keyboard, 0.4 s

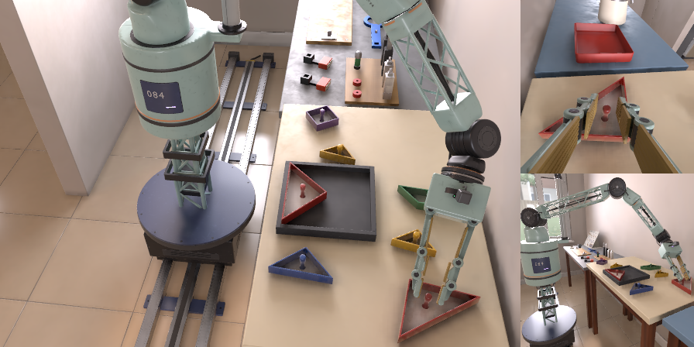R 326 957 625, -32 62 -71, -91 0 41, 36. Camera 1015, -3 69 72, 100 4 0

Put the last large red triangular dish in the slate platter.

> f1 x36
